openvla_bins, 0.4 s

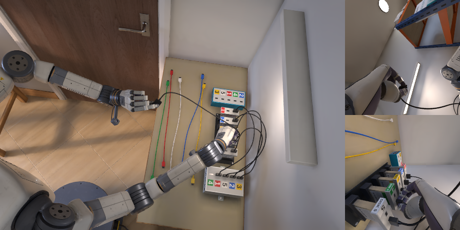R 264 110 1136, 68 31 66, 7 -93 36, 2, tips 14 40 123, 24 57 124, 6 57 125, -10 43 56, -22 42 51. L -61 -37 943, 100 -1 0, 0 -25 97, 0, tips 15 -40 124, 16 -59 125, 7 -45 63, -10 -43 56, -22 -42 51. Base. Camera 2000, 4 -40 -91

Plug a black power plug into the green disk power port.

127 120 117 128 128 128 0 128 128 128 128 128 128 128 128 128 128 128 128 128 128 128 128 128 128 128 128 128 0 128 128 128 128 128 128 128 128 128 128 128 128 128 128 128 128 128 128
